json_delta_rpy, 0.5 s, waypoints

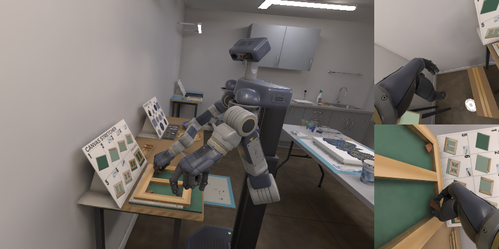R 449 73 25, 30 -32 -90, 72 69 -1, 6, tips 14 32 124, 16 61 126, 6 44 67, -10 42 60, -22 40 55. L 270 554 281, 1 0 -100, -92 -39 -1, 58, tips 15 -10 125, 23 -83 125, 7 -83 125, -10 -40 66, -22 -39 59. Base. Camera 274 1039 626, 4 -95 -31, -99 -7 9

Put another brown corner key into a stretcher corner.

{"right": {"position": {"x": 0.3, "y": -0.2, "z": 1.0}, "grip": 0.05, "thumb": {"thumb_x": 0.2, "thumb_y": -0.6, "thumb_z": 0.0}, "index": {"index_x": 0.0, "index_y": 0.1, "index_z": 0.0}, "middle": {"middle_x": -0.1, "middle_y": -0.1, "middle_z": 0.6}, "ring": {"ring_x": -0.1, "ring_y": 0.1, "ring_z": -0.1}, "little": {"little_x": 0.3, "little_y": 0.0, "little_z": 0.2}}, "left": {"position": {"x": 0.1, "y": -0.2, "z": 0.1}, "rotation": {"roll": 0.1, "pitch": -0.1, "yaw": 0.0}, "grip": 0.61, "thumb": {"thumb_x": -0.1, "thumb_y": -0.2, "thumb_z": 0.0}, "index": {"index_x": 0.0, "index_y": -0.2, "index_z": 0.0}, "middle": {"middle_x": 0.0, "middle_y": -0.2, "middle_z": 0.0}, "ring": {"ring_x": 0.0, "ring_y": 0.0, "ring_z": 0.1}, "little": {"little_x": 0.2, "little_y": 0.0, "little_z": 0.1}}, "base": {"forward": 0.1, "left": 0.1, "turn_left": 0.0}}
